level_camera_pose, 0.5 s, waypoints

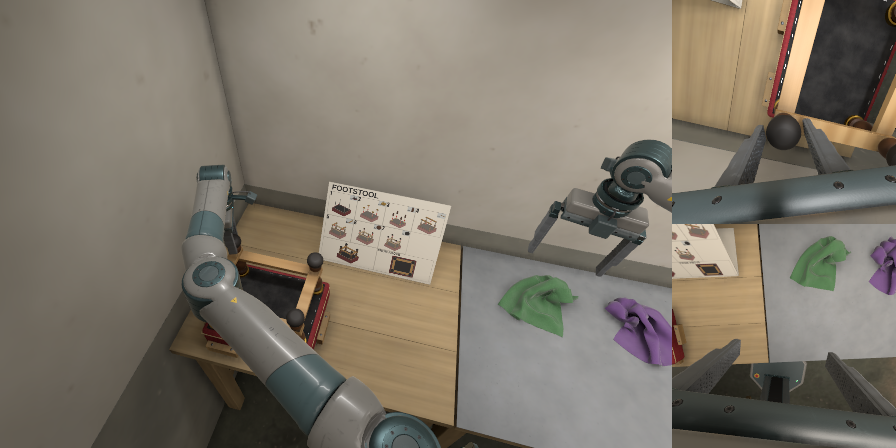R 517 661 472, 0 100 0, 91 0 -42, 128. L -290 923 699, 0 100 0, 14 0 -99, 57. Base. Camera 1176, 2 76 64, 100 -3 0
R629665368500600500591500458128 L427731425500600500514500401057 B500500500

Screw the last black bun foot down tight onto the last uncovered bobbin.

L427731425500600500596500472057
